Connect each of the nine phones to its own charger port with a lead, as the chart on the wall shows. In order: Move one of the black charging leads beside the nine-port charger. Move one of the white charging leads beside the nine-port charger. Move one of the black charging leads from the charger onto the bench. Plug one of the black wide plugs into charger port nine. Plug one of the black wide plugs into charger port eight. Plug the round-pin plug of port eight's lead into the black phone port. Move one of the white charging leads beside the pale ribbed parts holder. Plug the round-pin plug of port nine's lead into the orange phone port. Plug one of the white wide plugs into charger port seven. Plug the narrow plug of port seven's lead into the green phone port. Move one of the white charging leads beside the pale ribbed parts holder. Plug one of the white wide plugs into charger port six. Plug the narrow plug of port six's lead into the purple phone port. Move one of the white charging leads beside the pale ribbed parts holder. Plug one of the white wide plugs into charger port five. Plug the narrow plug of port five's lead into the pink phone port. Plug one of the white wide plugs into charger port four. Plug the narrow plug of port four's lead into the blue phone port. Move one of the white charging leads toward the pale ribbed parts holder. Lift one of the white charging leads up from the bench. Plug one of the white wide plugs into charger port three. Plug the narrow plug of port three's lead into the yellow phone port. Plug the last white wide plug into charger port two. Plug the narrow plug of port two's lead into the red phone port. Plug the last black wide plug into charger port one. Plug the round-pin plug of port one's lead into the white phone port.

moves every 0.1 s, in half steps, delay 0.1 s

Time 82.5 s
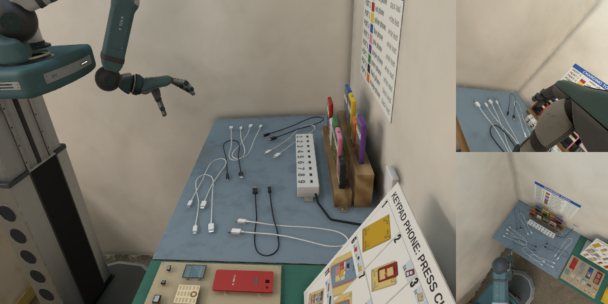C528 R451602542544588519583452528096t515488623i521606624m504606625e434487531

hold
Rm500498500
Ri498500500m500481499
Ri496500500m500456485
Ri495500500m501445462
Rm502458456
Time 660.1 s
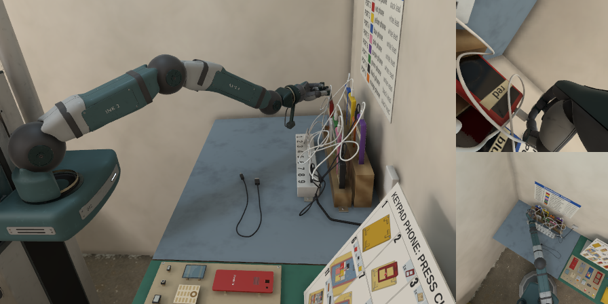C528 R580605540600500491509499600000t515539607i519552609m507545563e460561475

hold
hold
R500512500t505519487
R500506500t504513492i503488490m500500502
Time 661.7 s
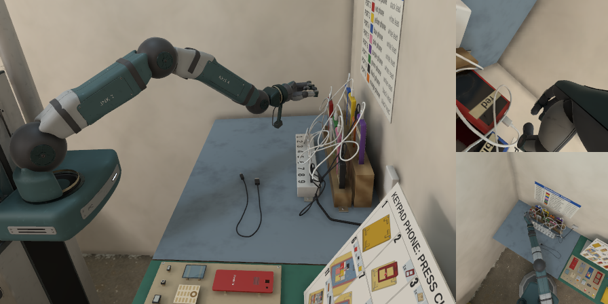C528 R568604541600502495505499600009t518530607i518564608m506544574e455550475

R423504473522498526500
R435518454533504540500
R447530439540510549500
R451536435543512552500
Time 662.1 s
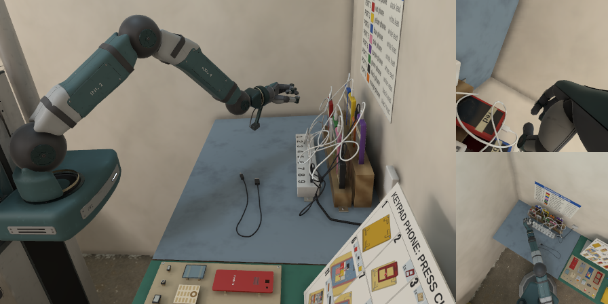C528 R552607535597522497507483598009t517530607i518564608m506544574e448536472

R454536433545516553500
R454536433547520554500
R456536434547522554500
R456536434546524551500
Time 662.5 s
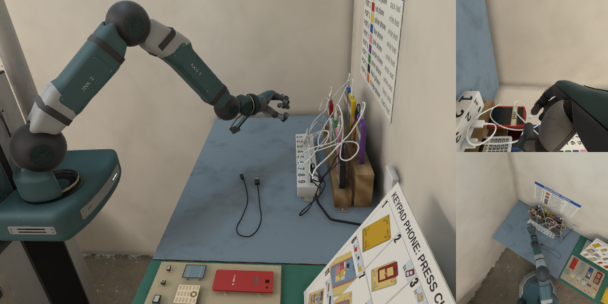C528 R542615522582557500529459586009t517530607i518564608m506544574e445527466

R454536433545526549500
R454536433545528549500
R456536434544530546500
R455536436545532544500
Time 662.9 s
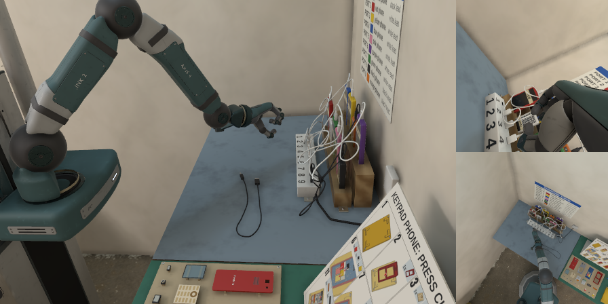C528 R531624509559581509559449563009t517530607i518564608m506544574e442522460

R455538436545534544500
R454536438545536542500
R452536437543538542500
R452536437542540539500
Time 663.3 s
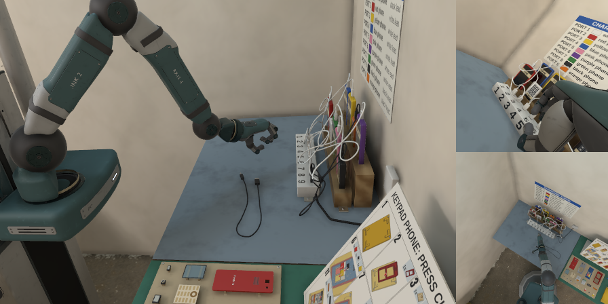C528 R520632497537589526585457529009t517530607i518564608m506544574e442519456

R454534438542542539500
R456534439541542536500
R455534441540542534500
R457534446536542532500
